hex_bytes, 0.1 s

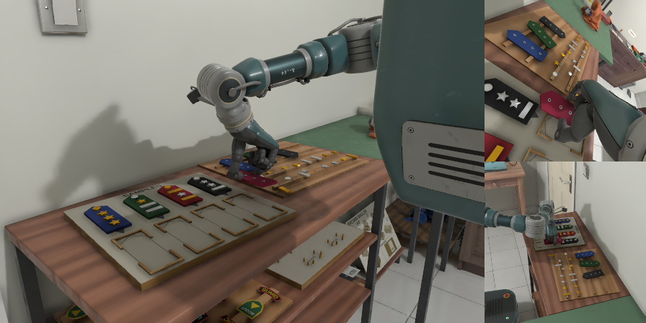R 14 272 730, -7 100 -6, 72 9 68, 26, tips 16 19 107, 16 75 108, 7 45 62, -10 42 56, -22 42 51. Base. Camera 1175, 0 30 95, 100 1 0

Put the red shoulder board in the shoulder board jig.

78B6F384E81C7FB802E1C800800800800800800800800800800800800800800800800800800
